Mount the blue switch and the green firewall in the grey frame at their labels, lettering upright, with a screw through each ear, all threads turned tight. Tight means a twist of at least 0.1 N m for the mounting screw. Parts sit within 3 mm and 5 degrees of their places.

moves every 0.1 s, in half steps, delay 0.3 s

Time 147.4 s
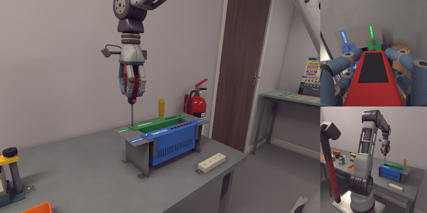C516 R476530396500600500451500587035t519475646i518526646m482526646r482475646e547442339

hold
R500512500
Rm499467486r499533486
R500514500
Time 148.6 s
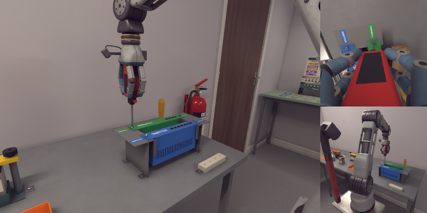C516 R476530396501600500450500586035t518474646i518524646m482527646r482475646e547442339

hold
hold
hold
hold
hold
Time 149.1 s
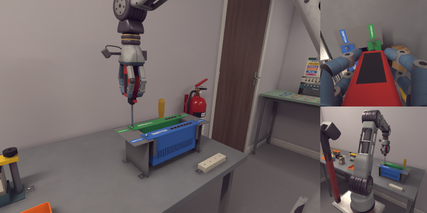C516 R476530396500600500450500586035t518474646i518525646m482527646r482475646e547442339

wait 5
R500508500500498500500
R500504500500492500500
R500496500
R500488500
R501476501
R503468497
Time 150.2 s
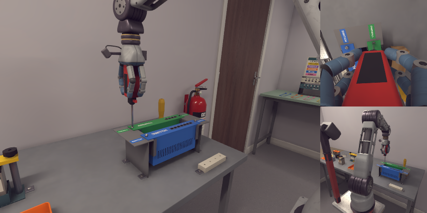C516 R476530396501600500447500585035t519474646i518525646m482526646r482475646e547442339

R510478487
R519488474500502500500
R535492458500504500500
R544496445500506500500
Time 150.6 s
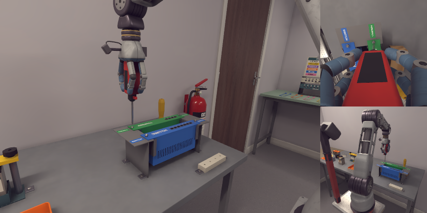C516 R476527396501600500447500585035t519474646i518525646m482526646r482475646e548441338

R548496441500506500500
R543498447499506499500
R533500460
R519504474
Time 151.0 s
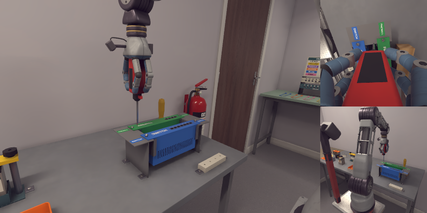C516 R483525388500600500449500586035t519474646i518525646m482526646r482475646e554437332

R510504487
hold
hold
hold
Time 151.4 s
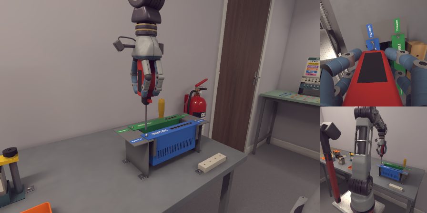C516 R490526379501600500451500587035t519474646i518525646m482526646r482475646e561434326

R500504500
R500514500
R500520500
R500518500
R500514500
